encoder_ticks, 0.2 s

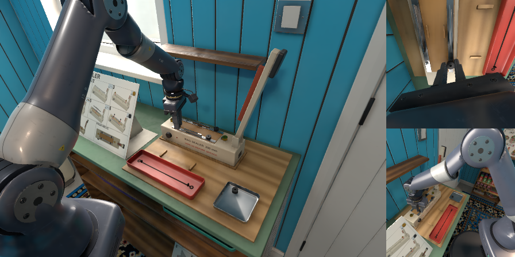R joints 24 55 72 0 53 83, 545 -215 105, 0 0 -100, -96 30 0, 19. Torso joints 584. Base. Camera -168 -311 600, 81 4 -59, 1 -100 -6
2320,2676,2868,2047,2650,2996,19,584,0,0,2048

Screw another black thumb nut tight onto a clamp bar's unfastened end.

2321,2675,2872,2047,2646,3326,16,584,0,0,2048
